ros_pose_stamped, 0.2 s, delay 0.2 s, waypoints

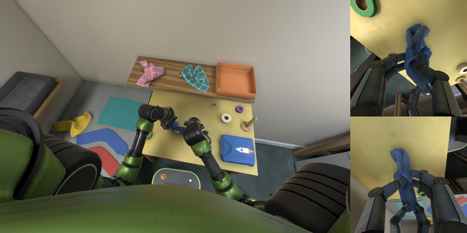R 383 -30 176, 12 14 -98, -97 22 -9, 2, tips 0 -9 142, 12 10 145, -12 10 145. L 411 79 176, -1 -15 -99, 71 -69 9, 3, tips 0 9 142, 12 -12 145, -12 -10 145. Base. Camera 95 8 911, 45 6 -89, 13 -99 0
right_pose: {position: {x: 0.3831, y: -0.0304, z: 0.1762}, orientation: {x: -0.624, y: 0.776, z: 0.014, w: 0.091}}
right_gripper: {position: 0.0021}
right_thumb: {thumb_x: 0.0000, thumb_y: -0.0092, thumb_z: 0.1420}
right_index: {index_x: 0.0115, index_y: 0.0101, index_z: 0.1448}
right_middle: {middle_x: -0.0115, middle_y: 0.0098, middle_z: 0.1447}
left_pose: {position: {x: 0.4113, y: 0.0785, z: 0.1763}, orientation: {x: 0.920, y: 0.386, z: -0.035, w: 0.065}}
left_gripper: {position: 0.0028}
left_thumb: {thumb_x: 0.0000, thumb_y: 0.0089, thumb_z: 0.1420}
left_index: {index_x: 0.0115, index_y: -0.0115, index_z: 0.1452}
left_middle: {middle_x: -0.0115, middle_y: -0.0105, middle_z: 0.1448}
base: {forward: 0.0000, left: 0.0000, turn_left: 0.000}

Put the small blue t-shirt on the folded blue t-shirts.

right_pose: {position: {x: 0.3622, y: -0.0289, z: 0.2138}, orientation: {x: -0.565, y: 0.819, z: 0.031, w: 0.096}}
right_gripper: {position: 0.0000}
right_thumb: {thumb_x: 0.0000, thumb_y: 0.0051, thumb_z: 0.1347}
right_index: {index_x: 0.0115, index_y: -0.0023, index_z: 0.1396}
right_middle: {middle_x: -0.0115, middle_y: -0.0029, middle_z: 0.1394}
left_pose: {position: {x: 0.4096, y: 0.0736, z: 0.2139}, orientation: {x: 0.944, y: 0.324, z: -0.051, w: 0.046}}
left_gripper: {position: 0.0000}
left_thumb: {thumb_x: 0.0000, thumb_y: -0.0051, thumb_z: 0.1350}
left_index: {index_x: 0.0115, index_y: 0.0018, index_z: 0.1394}
left_middle: {middle_x: -0.0115, middle_y: 0.0021, middle_z: 0.1396}
base: {forward: 0.0000, left: 0.0005, turn_left: 0.000}
